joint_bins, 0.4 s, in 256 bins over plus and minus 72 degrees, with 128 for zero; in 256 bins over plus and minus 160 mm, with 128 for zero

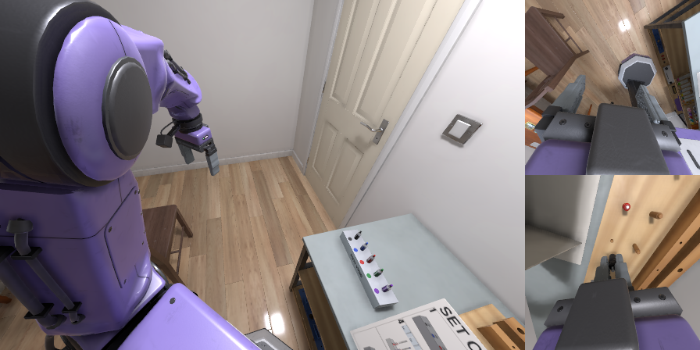R joints 90 114 72 113 -71 -88 -50, 298 -555 139, 0 0 -100, 97 -26 0, 14. L joints 170 -14 -38 113 42 -81 -21, 382 411 422, 0 0 -100, 0 -100 0, 94. Torso joints 797. Base. Camera 121 42 759, 63 37 -68, 51 -86 0

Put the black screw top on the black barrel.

131 112 131 135 132 121 106 1 128 128 128 128 128 128 128 255 128 128 128 128
